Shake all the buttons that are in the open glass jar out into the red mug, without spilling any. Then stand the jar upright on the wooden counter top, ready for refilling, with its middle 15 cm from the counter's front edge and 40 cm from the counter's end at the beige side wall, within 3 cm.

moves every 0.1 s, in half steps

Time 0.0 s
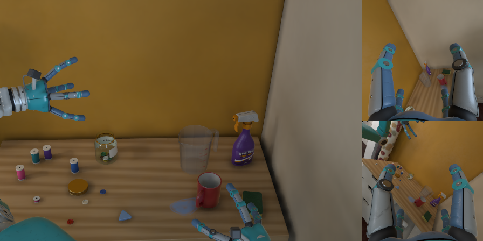C537 R529695427450508587586514548126t500427623i572500623m500572623r428500623e565758357 L440665501589507544544461419126t500573623i573500623m500427623r427500623e364723498

R498498498 L498498498
R498492498e507490487 L498492498
R500478498e519466468 L498478498e487478493
R500462498e526442458 L500462498e479458490
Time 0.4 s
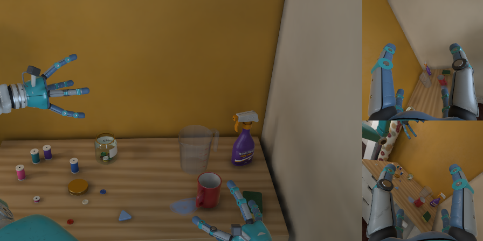C537 R529693427450508587586514548126t500427623i572500623m500572623r428500623e567754353 L440663501589507544544461419126t500573623i573500623m500427623r427500623e363721497

R498450498e528430460 L498450498e479448490
R498446498e525428466 L498446498e483444492
R500454500e517438471 L500454500e487452493
R500458500e513444473 L500460500e491460493
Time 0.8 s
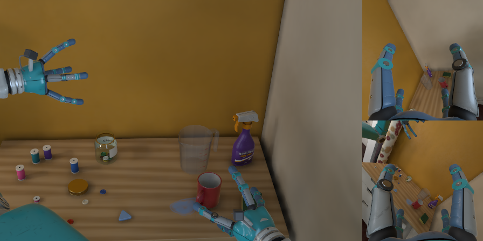C537 R528681427450508586586515548126t500427623i572500623m500572623r428500623e573739346 L440652501589507545544461419126t500573623i573500623m500427623r427500623e359709495

R500462500e511444469 L500462498e491464493
R500474498e507452465 L500474498e491474493
R500490498e505474472 Le492490495
Re503492488
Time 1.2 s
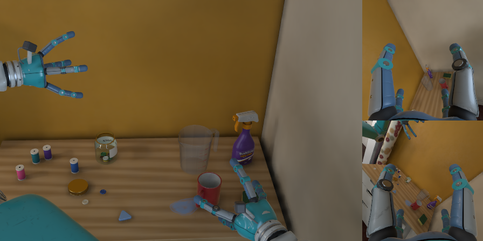C537 R529677427450508586586515548126t500427623i572500623m500572623r428500623e574729340 L440648501589507545544461419126t500573623i573500623m500427623r427500623e357703494

hold
hold
hold
hold
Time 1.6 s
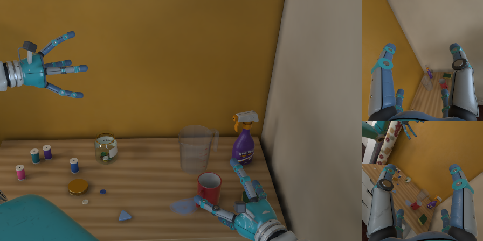C537 R529677427450508586586515548126t500427623i572500623m500572623r428500623e575729339 L440648501589507545544461419126t500573623i573500623m500427623r427500623e357703494

L502496498500502500500
L508498501502508498500
L514498501502514496500e506516501
L520500500505520494500e508524501
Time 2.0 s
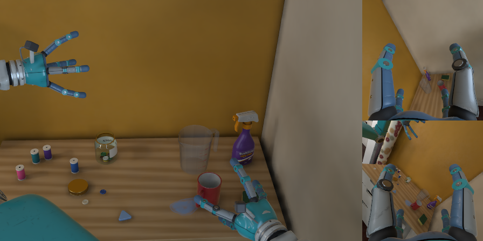C537 R529677427450508586586515548126t500427623i572500623m500572623r428500623e575729339 L442648501592505538537461415126t500573623i573500623m500427623r427500623e358705494

L524500500507524491500e512534501
L526496504505528484500e514538499
L527494509506530478500e514544497
L523492514507528472500e516548496
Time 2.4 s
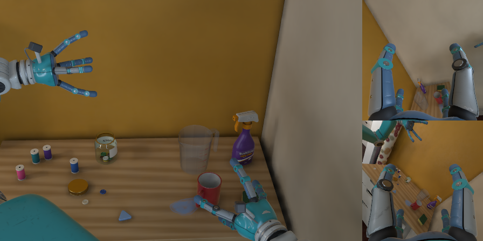C537 R529677427450508586586515548126t500427623i572500623m500572623r428500623e575729339 L448647502598491518513462408126t500573623i573500623m500427623r427500623e361713494

L520490524507524465500e523556494
L515490538506518458500e525562490
L505494553502510452500e525564486
L497502572497500447500e526568480
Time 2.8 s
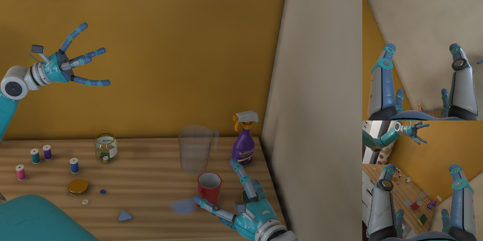C537 R529677427450508586586515548126t500427623i572500623m500572623r428500623e575729339 L450645512591459507491465407126t500573623i573500623m500427623r427500623e366725492

L490516589491488445500e528568477
L484534607485474446500e531568471
L481558621478464452500e531566467
L478586629471454461500e530564463
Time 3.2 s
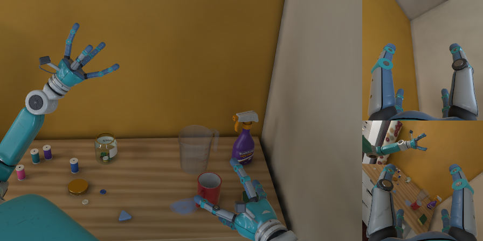C537 R529677427450508586586515548126t500427623i572500623m500572623r428500623e575729339 L446655537565431531496455411126t500573623i573500623m500427623r427500623e373740486

L476618628462446472500e530562461
L477646620455442484500e528558456
L480668607452440494500e526550456
L482684585449442505500e526546454
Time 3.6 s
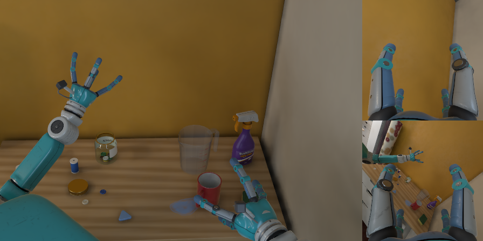C537 R529677427450508586586515548126t500427623i572500623m500572623r428500623e575729339 L441690562535445575525428435126t500573623i573500623m500427623r427500623e379753477

L486696561444448515500e524542454
L490696537444456521500e524536456
L495690514445462525500e522532460
L496674496447470529500e522526462
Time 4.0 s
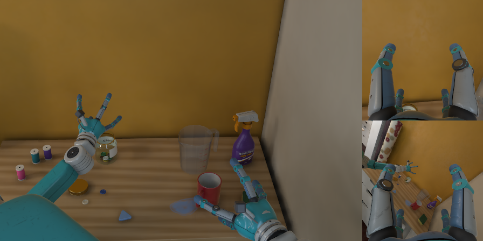C537 R529677427450508586586515548126t500427623i572500623m500572623r428500623e575729339 L439734569513486598553417481126t500573623i573500623m500427623r427500623e385761467

L498656484451476528500
L498632476460482524500
L499606472466488523500
L498578474472492517500
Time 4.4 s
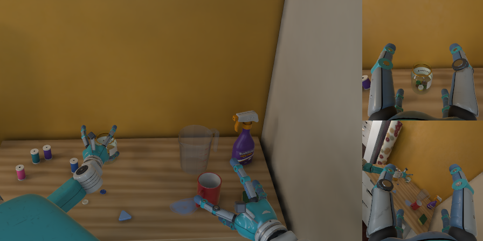C537 R529677427450508586586515548126t500427623i572500623m500572623r428500623e575729339 L439762563501516599568428511126t500573623i573500623m500427623r427500623e388765461

L500550480481496510500
L501522490491498505500
L500504496
hold
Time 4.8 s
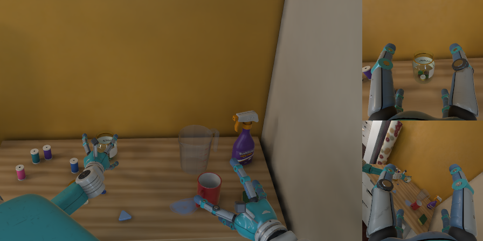C537 R529677427450508586586515548126t500427623i572500623m500572623r428500623e575729339 L439768561499522597571431516126t500573623i573500623m500427623r427500623e389766459

hold
hold
hold
L498494500
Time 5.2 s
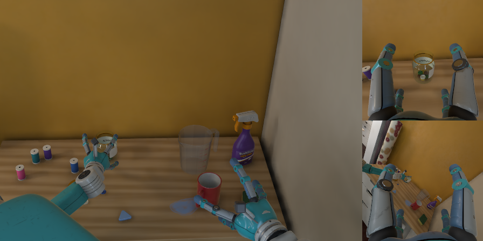C537 R529677427450508586586515548126t500427623i572500623m500572623r428500623e575729339 L439768561499522597571431516126t500573623i573500623m500427623r427500623e389766459

hold
hold
L500496498
hold
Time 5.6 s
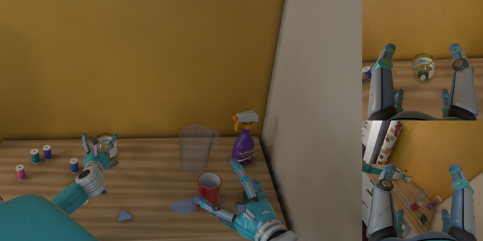C537 R529677427450508586586515548126t500427623i572500623m500572623r428500623e575729339 L439767561499522597571431516126t500573623i573500623m500427623r427500623e389766459

L500498500t500497500i497500500m500503500r503500500
L500508520t500495500i495500500m500505500r505500500
L500520544t500495500i495500500m500505500r505500500
L500530562t500496500i496500500m500504500r504500500
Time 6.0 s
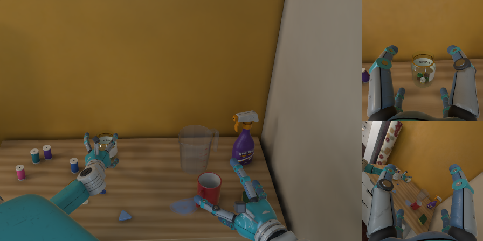C537 R529677427450508586586515548126t500427623i572500623m500572623r428500623e575729339 L439771568499522597571431516122t500568623i567500623m500433623r433500623e391765462

L499536570t500497500i496500500m500504500r504500500
L498536566t500497500i496500500m500504500r504500500
L499532556t500497500i496500500m500504500r504500500
L498524540t500497500i496500500m500504500r504500500
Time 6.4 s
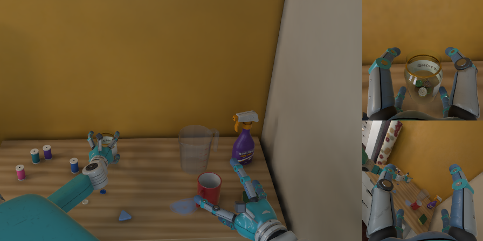C537 R529677427450508586586515548126t500427623i572500623m500572623r428500623e575729339 L440779581500522598571431516113t500564623i563500624m500437624r437500624e397760470

L498516524t500497500i496500500m500504500r504500500
L497508512t500497500i496500500m500504500r499500500
Lt500497500i496500500m500499500
Lt500497500i496500500
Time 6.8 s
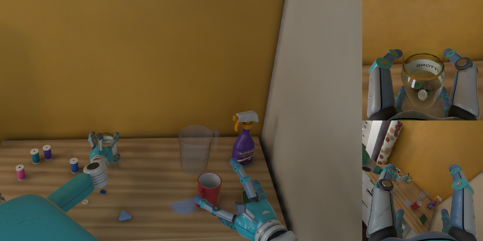C537 R529677427450508586586515548126t500427623i572500623m500572623r428500623e575729339 L439781584500522597571431516107t500560623i558500623m500439623r436500623e400758473

Lt500497500i496500500
L500496500t500497500i496500500
Lt500497500i496500500
Li496500500
